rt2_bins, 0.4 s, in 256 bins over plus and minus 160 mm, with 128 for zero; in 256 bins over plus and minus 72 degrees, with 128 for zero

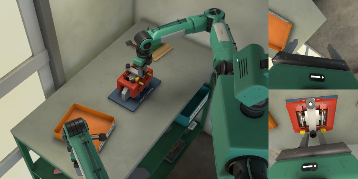R 438 -493 172, 1 -1 -100, -44 -90 1, 33. L 653 45 202, 0 0 -100, 0 100 0, 110. Base. Camera 403 741 1415, 4 -67 -74, -100 -6 0

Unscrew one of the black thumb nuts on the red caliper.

0 128 128 127 129 128 42 178 128 128 128 128 128 128 0 128 128 128
